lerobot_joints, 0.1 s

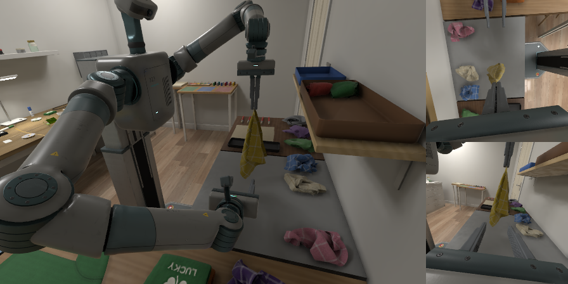R joints 66 68 -95 100 -15 51 -110, 510 -227 938, 0 97 -26, 100 0 0, 61. L joints 123 17 -108 105 -61 76 -5, 520 10 1129, 0 0 -100, -100 -9 0, 2. Torso joints 723. Camera 591 -769 1377, -27 85 -46, 96 28 -5
{"right_j1.pos": 65.7, "right_j2.pos": 68.1, "right_j3.pos": -94.6, "right_j4.pos": 100.2, "right_j5.pos": -14.8, "right_j6.pos": 51.4, "right_j7.pos": -109.8, "right_grip.pos": 48, "left_j1.pos": 122.6, "left_j2.pos": 16.6, "left_j3.pos": -107.8, "left_j4.pos": 105.2, "left_j5.pos": -61.2, "left_j6.pos": 75.9, "left_j7.pos": -5.0, "left_grip.pos": 1, "t1.pos": 722.9}

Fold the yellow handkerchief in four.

{"right_j1.pos": 65.7, "right_j2.pos": 68.1, "right_j3.pos": -94.6, "right_j4.pos": 100.2, "right_j5.pos": -14.8, "right_j6.pos": 51.4, "right_j7.pos": -109.8, "right_grip.pos": 48, "left_j1.pos": 122.6, "left_j2.pos": 16.6, "left_j3.pos": -107.9, "left_j4.pos": 105.1, "left_j5.pos": -61.2, "left_j6.pos": 75.8, "left_j7.pos": -5.0, "left_grip.pos": 1, "t1.pos": 722.9}
